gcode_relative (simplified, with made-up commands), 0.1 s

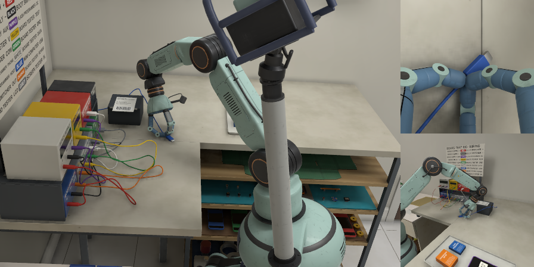R 375 -172 855, -42 34 -84, 21 94 27, 2, tips 0 -11 132, 5 3 131, -8 5 132. Base. Camera -117 1117 1683, 24 -83 -51, -95 -31 6

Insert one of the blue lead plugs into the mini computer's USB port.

G91 G1 X-0.9 Y0.4 Z4.4 A0.0 B0.0 C0.0 S0.0
M100 (index) -1.1 -0.2 0.1
